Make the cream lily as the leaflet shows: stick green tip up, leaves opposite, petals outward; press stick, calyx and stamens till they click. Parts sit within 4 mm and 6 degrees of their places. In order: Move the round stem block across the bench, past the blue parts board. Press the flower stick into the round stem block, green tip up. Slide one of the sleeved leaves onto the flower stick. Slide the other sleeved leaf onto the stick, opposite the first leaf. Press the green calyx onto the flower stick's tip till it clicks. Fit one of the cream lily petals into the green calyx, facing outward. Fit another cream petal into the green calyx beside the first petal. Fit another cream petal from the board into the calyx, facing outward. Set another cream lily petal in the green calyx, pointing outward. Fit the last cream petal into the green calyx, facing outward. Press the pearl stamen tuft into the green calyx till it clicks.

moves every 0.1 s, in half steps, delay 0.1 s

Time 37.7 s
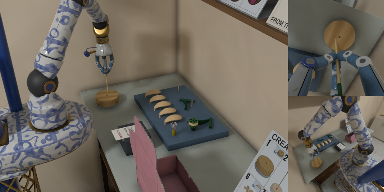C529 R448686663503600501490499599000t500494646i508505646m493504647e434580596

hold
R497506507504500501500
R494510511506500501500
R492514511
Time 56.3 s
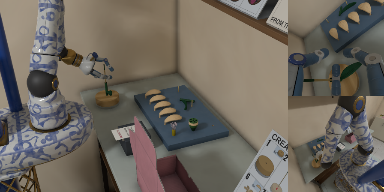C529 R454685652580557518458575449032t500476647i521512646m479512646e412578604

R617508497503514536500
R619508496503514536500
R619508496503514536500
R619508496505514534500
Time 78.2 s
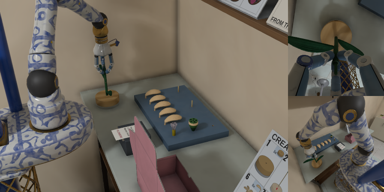C529 R446687666501600501523501403008t500487646i510505647m489505647e406580609

R500502500t500503499i496498498m504498498
Rt500501499i499499499m501499499
Rt500499500i501500500m499500500
R500496498i501501500m499501500
R500490498t500498500i502501500m498501500
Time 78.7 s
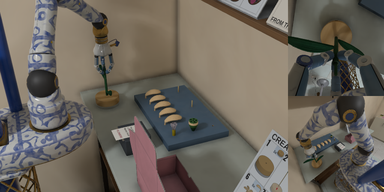C529 R446687666501600501523501403009t500487646i511506647m488506647e406581610

R500480500t500497500i502501500m498501500
R500458500t500494500i506503500m495503500
R504438497t500489500i510506500m491506500
R523426489500494500500t500485500i513508500m487508500
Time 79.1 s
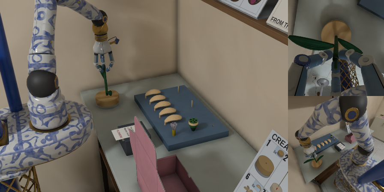C529 R446682666501600502523501403016t500483646i514507647m486507647e406579607

R548426481502488498500t500485500i514509500m486509500
R581454476507478493500m490506500
R605484474516466487500
R619502472519460479500
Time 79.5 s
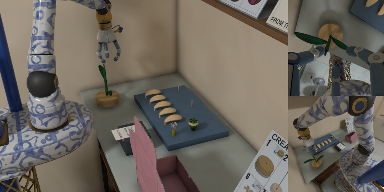C529 R455669663504600504531503405050t500466646i528516647m471517647e408575600

R621504468520460473500
R620506462519460467500
R618506454515462463500
R615506444508464462500
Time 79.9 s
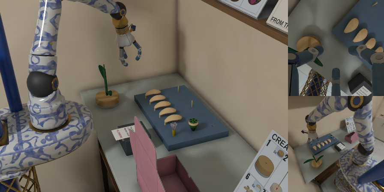C529 R481669657517596520558506419055t500464646i531518647m469518647e416573595

R610508435501464464500
R606510427493464465500
R604514422487466470500
R597516417480466475500
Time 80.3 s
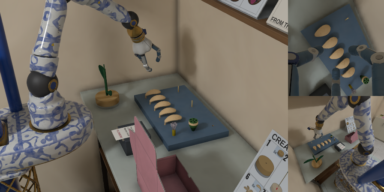C529 R502670646533590528575493435055t500464646i531518647m469518647e424573589

R590518414475466482500
R582522411472466490500
R575526408469466499500
R567530405469464507500e562530493
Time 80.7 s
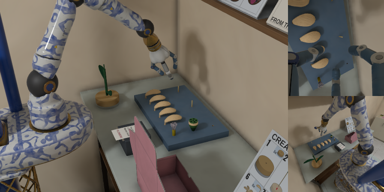C529 R522674628541588523586471458055t500464646i531518647m469518647e436576586

R561530406470464513500
R555530407471464521500
R549530408473462524500
R545536412478460528500
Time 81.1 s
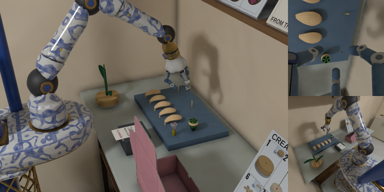C529 R537681606528596509596472493055t500464646i531518647m469518647e450584584

R540544419484462529500
R527568439490468526500
R514586461493476519500
R504582483496486511500
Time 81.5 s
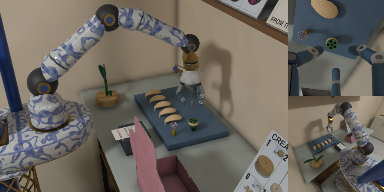C529 R545691589507600500597493522055t500464646i531518647m469518647e466598578

R501566494
R498536500
hold
hold
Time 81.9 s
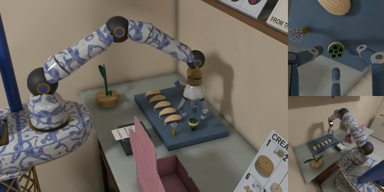C529 R546705586502600498596499528055t500464646i531518647m469518647e472607578

hold
R502518500
R502534500
R500540500
